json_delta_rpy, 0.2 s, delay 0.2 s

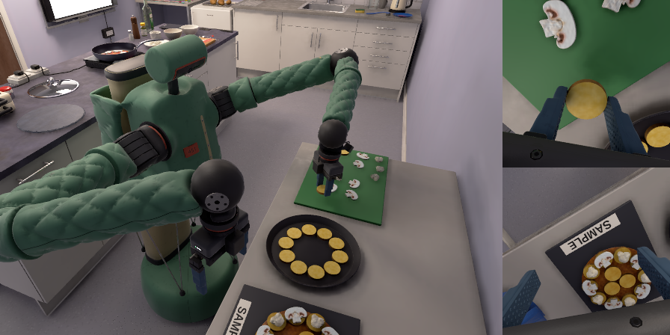R 643 -492 223, 0 0 -100, 8 100 0, 110. L 656 45 69, 0 1 -100, 78 -62 -1, 43. Camera 921 -825 775, -44 69 -58, 84 54 1

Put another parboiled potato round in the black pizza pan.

{"right": {"position": {"x": 0.0, "y": -0.3, "z": -0.1}}, "left": {"position": {"x": 17.6, "y": -45.5, "z": -3.3}, "grip": 0.37}}
